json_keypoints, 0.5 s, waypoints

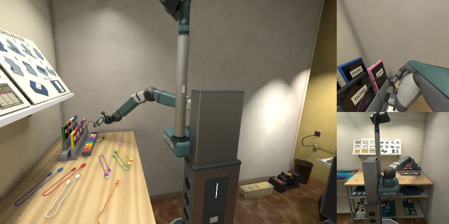R 608 647 110, 3 83 -55, 100 1 7, 5, tips 18 33 107, 18 59 108, 6 45 63. Base. Camera -778 461 501, 93 -30 -20, -30 -95 3
{"arm": {"points": [604.3, 547.2, 175.7, 595.4, 647.2, 108.7, 620.0, 647.5, 110.5], "thumb": [17.8, 32.7, 106.7], "index": [18.2, 59.4, 107.6], "middle": [6.3, 45.5, 62.6]}, "base": [0.0, 0.0, 0.000]}

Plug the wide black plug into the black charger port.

{"arm": {"points": [630.6, 550.0, 122.5, 627.1, 656.4, 66.1, 647.6, 655.1, 66.2], "thumb": [18.8, 43.7, 101.7], "index": [20.3, 49.4, 101.6], "middle": [6.4, 45.5, 62.6]}}
